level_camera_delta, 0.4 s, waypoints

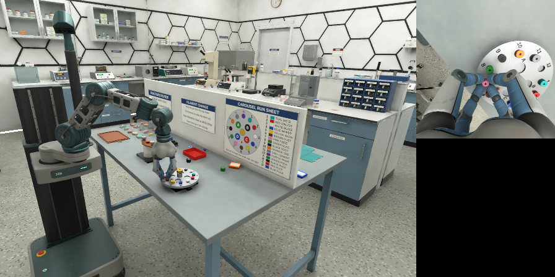R -183 508 966, 0 100 0, 82 0 -58, 16, tips 0 -18 157, 18 0 157, 0 17 157, -17 0 157. Base. Camera 1407, 1 33 94, 100 -2 0

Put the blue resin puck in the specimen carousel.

R500495500500500500502t500499500i501500500m500501500r498500500 B500500500
